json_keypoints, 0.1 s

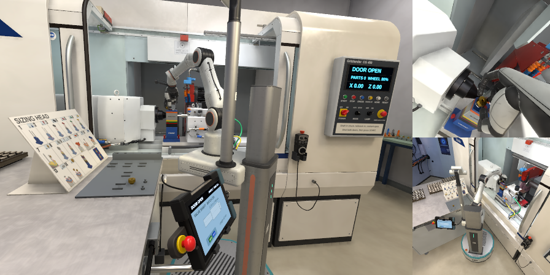R 698 -338 1163, 6 1 -100, 65 -76 3, 12, tips 11 41 155, 37 87 157, 9 63 99, -14 59 88, -30 58 79. Base. Camera -393 911 1273, 49 -85 -20, -86 -51 4
{"arm": {"points": [691.1, -338.8, 1283.2, 687.2, -325.7, 1162.9, 708.2, -350.4, 1163.9], "thumb": [11.2, 41.5, 154.7], "index": [37.2, 87.4, 156.7], "middle": [8.8, 63.1, 99.1], "ring": [-14.1, 59.0, 88.0], "little": [-30.5, 57.7, 79.3]}, "base": [0.0, 0.0, 0.000]}

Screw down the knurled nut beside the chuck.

{"arm": {"points": [690.9, -339.0, 1283.5, 690.1, -329.5, 1163.3, 705.1, -347.0, 1164.0], "thumb": [8.5, 49.0, 153.6], "index": [39.9, 80.4, 155.7], "middle": [8.7, 63.1, 98.8], "ring": [-14.3, 58.9, 87.6], "little": [-30.2, 57.8, 79.0]}, "base": [0.0, -0.1, 0.000]}
